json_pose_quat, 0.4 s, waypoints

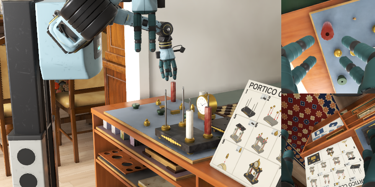R 269 -230 424, 0 0 -100, 0 100 0, 112, tips 19 -66 131, 19 66 131, -19 66 131, -19 -66 131. L 369 668 138, 10 2 -100, 26 -97 1, 39, tips 18 27 131, 19 -27 131, -19 -27 131, -19 27 131. Base. Camera 276 -1463 603, -2 97 -25, 100 1 -2
{"right": {"position": [0.269, -0.230, 0.424], "rotation": [0.001, 0.000, -1.000, 0.001], "gripper": 0.112, "thumb": [0.019, -0.066, 0.131], "index": [0.019, 0.066, 0.131], "middle": [-0.019, 0.066, 0.131], "ring": [-0.019, -0.066, 0.131]}, "left": {"position": [0.369, 0.668, 0.138], "rotation": [0.002, -0.990, -0.131, -0.050], "gripper": 0.039, "thumb": [0.018, 0.027, 0.131], "index": [0.019, -0.027, 0.131], "middle": [-0.019, -0.027, 0.131], "ring": [-0.019, 0.027, 0.131]}, "base": [0.000, 0.000, 0.000]}

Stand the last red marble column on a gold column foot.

{"right": {"position": [0.268, -0.230, 0.424]}, "left": {"position": [0.370, 0.671, 0.104], "rotation": [0.002, -0.996, -0.070, -0.050], "index": [0.019, -0.028, 0.131], "ring": [-0.019, 0.026, 0.131]}}
